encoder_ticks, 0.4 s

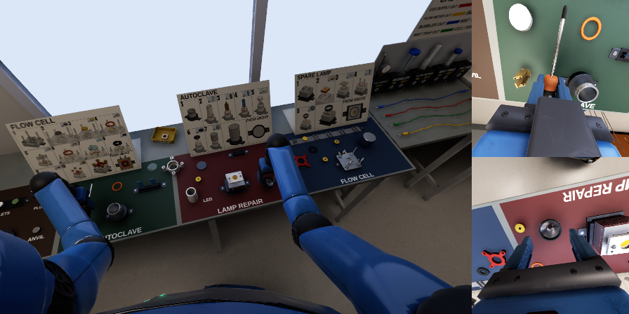R joints -12 27 61 0 -88 -5, 584 -109 81, 0 0 -100, -30 95 0, 73. L joints 50 23 68 3 -86 -35, 413 599 80, 9 2 -100, 26 -96 0, 27. Torso joints 845. Base. Camera 102 4 910, 57 3 -82, 6 -100 0
1912,2358,2737,2047,1048,1988,73,2621,2306,2817,2083,1069,1648,27,845,0,0,2048

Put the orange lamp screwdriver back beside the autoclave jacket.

1912,2357,2739,2047,1047,1988,73,2619,2333,2653,2084,1208,1644,0,845,0,0,2048
